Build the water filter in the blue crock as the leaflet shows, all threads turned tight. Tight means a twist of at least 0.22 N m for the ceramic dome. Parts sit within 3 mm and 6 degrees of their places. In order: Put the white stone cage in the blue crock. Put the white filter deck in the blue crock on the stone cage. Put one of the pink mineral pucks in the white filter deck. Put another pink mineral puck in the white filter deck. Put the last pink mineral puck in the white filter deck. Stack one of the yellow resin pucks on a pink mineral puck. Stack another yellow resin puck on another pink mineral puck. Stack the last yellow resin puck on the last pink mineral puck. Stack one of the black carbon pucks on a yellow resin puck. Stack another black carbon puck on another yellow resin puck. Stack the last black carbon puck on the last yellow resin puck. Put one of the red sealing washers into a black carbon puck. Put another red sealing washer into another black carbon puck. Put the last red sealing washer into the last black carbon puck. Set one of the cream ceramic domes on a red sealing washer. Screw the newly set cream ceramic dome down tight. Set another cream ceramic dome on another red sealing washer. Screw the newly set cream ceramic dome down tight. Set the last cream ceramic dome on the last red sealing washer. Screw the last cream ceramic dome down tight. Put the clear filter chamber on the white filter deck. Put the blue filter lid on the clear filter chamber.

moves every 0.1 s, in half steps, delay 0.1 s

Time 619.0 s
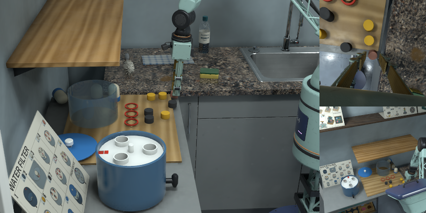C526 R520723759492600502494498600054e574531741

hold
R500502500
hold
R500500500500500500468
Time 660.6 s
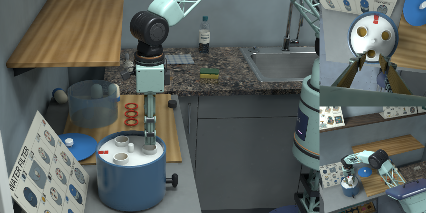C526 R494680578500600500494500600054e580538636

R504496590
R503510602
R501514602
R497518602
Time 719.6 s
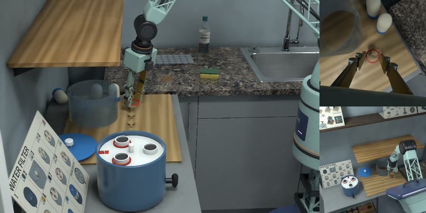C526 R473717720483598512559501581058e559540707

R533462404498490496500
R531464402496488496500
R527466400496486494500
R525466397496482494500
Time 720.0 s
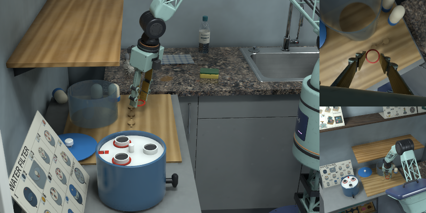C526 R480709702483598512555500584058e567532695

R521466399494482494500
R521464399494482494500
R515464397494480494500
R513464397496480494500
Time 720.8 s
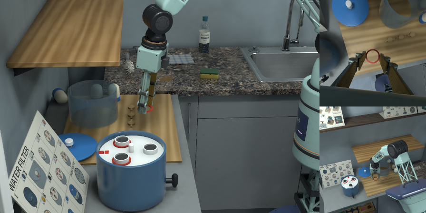C526 R489692654487599505529498596058e579524673

R507468394496480494500
R509470394496482494500
R507474392496482496500
R505478392496482496500
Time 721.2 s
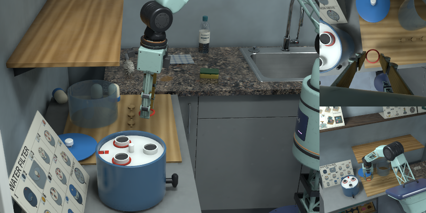C526 R491686634490599503516498599058e582525663

R508480390496482496500
R508486390496482496500
R506490390496486496500
R503494392496490498500
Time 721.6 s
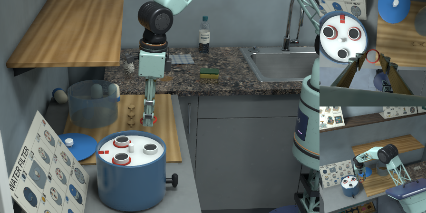C526 R493681611493600502503498600058e583528652

R503500398496492498500
R502506406496494500500
R503514422496496500500
R502518442
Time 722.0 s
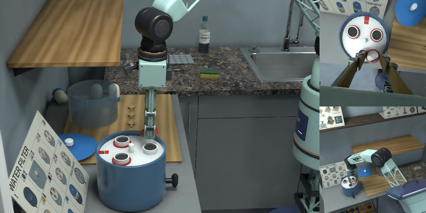C526 R494680585496600501495499600058e582535640

R500520468
R499520488
hold
R500502502
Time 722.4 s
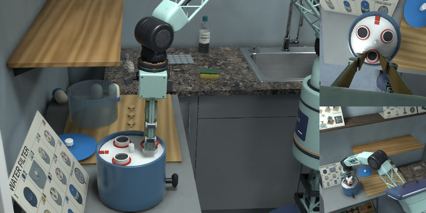C526 R494684577496600501494499600058e581539634

hold
hold
hold
R500504498
R500508498
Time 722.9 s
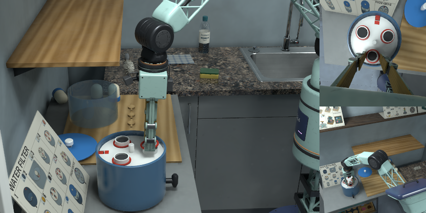C526 R494684577496600500494500600058e581539635

R500508498
R500506500
R502504500500500502500
R504504500500500504500
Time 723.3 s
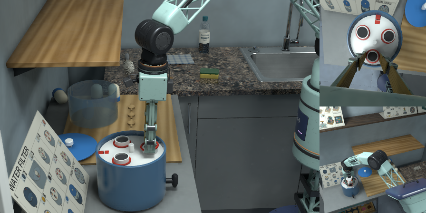C526 R494686577496600500494500600058e580539634

R506502500500500506500
R506502500499500510500
R504502500501500512500
R504502500501500514500
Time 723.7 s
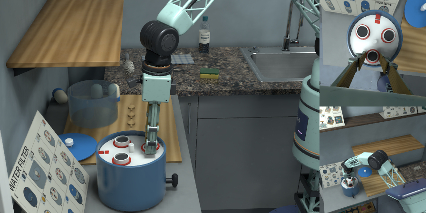C526 R495687577491600499494500600058e583537635

R502506500501500514500
R502506500499500514500
R500506500
R498508500
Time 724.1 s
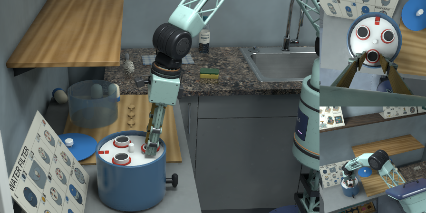C526 R496688577481598499494500600058e587534634

R498508500
hold
R500500500
hold
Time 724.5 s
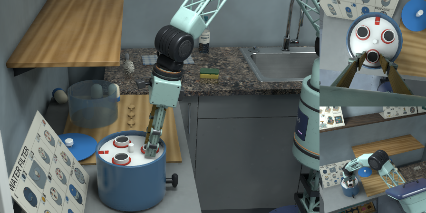C526 R495689577480598499494500600058e587534634

R500500500500500500516
hold
R500500500
hold
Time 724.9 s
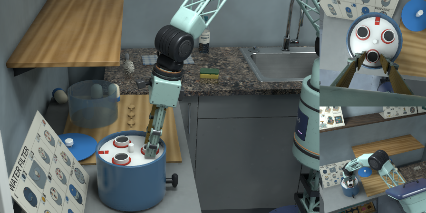C526 R495689577480598499494500600062e587534634

hold
hold
R500482500
R500466504
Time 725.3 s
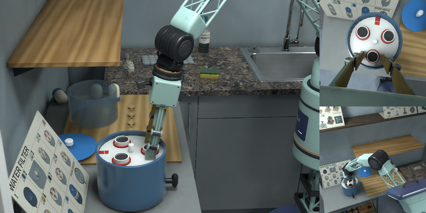C526 R495689577480598499494500600074e587534634

R496458526
R488466553
R480474587
R476484609
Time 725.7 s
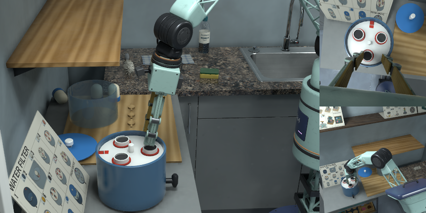C526 R494681582480598499494500600074e589529639

R474494622
R475500627
R475504627
R477506629
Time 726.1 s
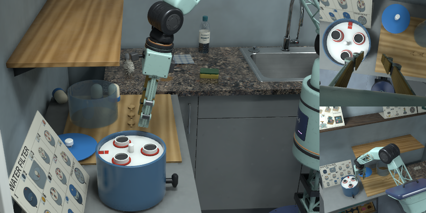C526 R488680612480598498494501600074e588524654

R477508629504500500500
R479510629504498502500
R479512627504498506500
R481512627502496506497
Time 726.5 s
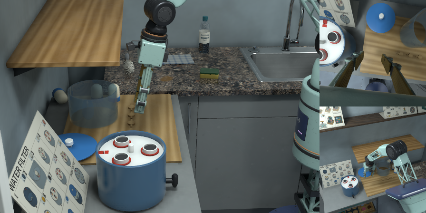C526 R483682640479598497493501600074e585521669

R481514627501496508500
R481516629503496510500
R485518627503494510500
R485518627501494510500
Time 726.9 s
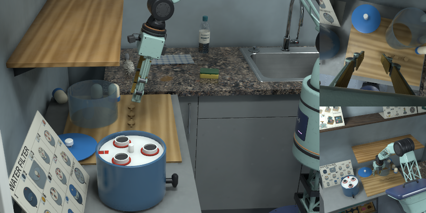C526 R479685665473596496489501599071e583519684

R483518629501494510500
R483518627501496508500
R482518621501496508500
R482520613501496508500
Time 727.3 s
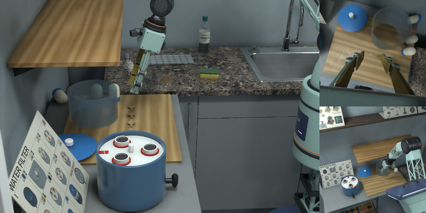C526 R476688693467594493484501599071e581519700

R480520609501496508500
R477518607501496510500
R472518608501496510500
R468518614501496508500
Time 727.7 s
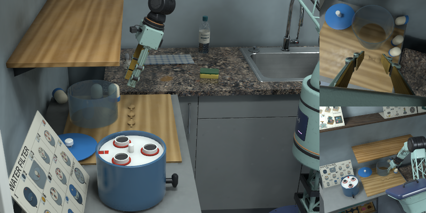C526 R471692717462592491480501598071e577523715

R462520612502496506500
R463520598
R465518578502500504500
R468520560
